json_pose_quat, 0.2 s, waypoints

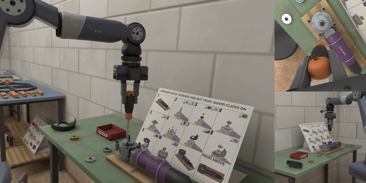R 556 60 255, 1 0 -100, 100 6 1, 31. Camera 348 -617 411, 32 93 -17, 95 -32 6
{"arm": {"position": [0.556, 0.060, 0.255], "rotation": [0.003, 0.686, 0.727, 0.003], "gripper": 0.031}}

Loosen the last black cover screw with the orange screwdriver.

{"arm": {"position": [0.556, 0.059, 0.254], "rotation": [0.003, 0.842, 0.539, 0.002], "gripper": 0.000}}
